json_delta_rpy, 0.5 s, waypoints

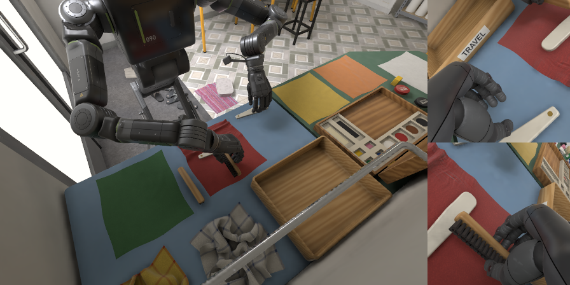R 531 -4 53, 14 1 -99, -5 100 0, 21, tips 16 29 124, 21 66 125, 4 65 125, -13 63 121, -27 62 109. L 396 211 71, 0 0 -100, -97 25 0, 26, tips 15 -26 124, 21 -67 125, 4 -68 125, -13 -68 121, -27 -70 110. Base. Camera 824 -219 663, -50 28 -82, 52 85 -2

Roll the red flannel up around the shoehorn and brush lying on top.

{"right": {"position": {"x": -15.0, "y": 2.3, "z": 3.4}, "rotation": {"roll": 0.1, "pitch": -0.1, "yaw": -22.1}, "grip": 0.07, "thumb": {"thumb_x": -0.9, "thumb_y": 11.0, "thumb_z": -3.0}, "index": {"index_x": -0.2, "index_y": -6.5, "index_z": -1.8}, "middle": {"middle_x": 0.2, "middle_y": -4.0, "middle_z": -1.2}, "ring": {"ring_x": 0.4, "ring_y": -1.3, "ring_z": -0.1}, "little": {"little_x": 0.1, "little_y": 0.0, "little_z": 0.0}}, "left": {"rotation": {"roll": 0.1, "pitch": 0.0, "yaw": 0.0}, "thumb": {"thumb_x": 0.1, "thumb_y": 0.3, "thumb_z": 0.0}, "index": {"index_x": 0.5, "index_y": 0.0, "index_z": 0.0}, "middle": {"middle_x": 0.0, "middle_y": 0.5, "middle_z": 0.0}, "ring": {"ring_x": 0.0, "ring_y": 0.1, "ring_z": 0.0}, "little": {"little_x": 0.1, "little_y": 0.2, "little_z": 0.0}}, "base": {"forward": 0.2, "left": -0.2, "turn_left": 0.0}}
